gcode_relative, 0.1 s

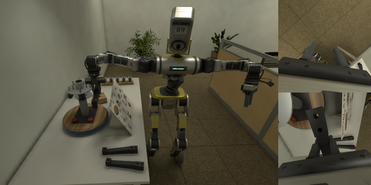R 221 -532 345, 1 1 -100, -15 99 1, 26. L 320 390 330, 29 0 -96, 63 -75 19, 52. Base. Camera 1064 -265 839, -86 0 -51, 0 100 1

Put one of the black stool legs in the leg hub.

T1 G91 G1 X-8.5 Y-19.9 Z8.0 A0.0 B0.1 C3.4 S0.0
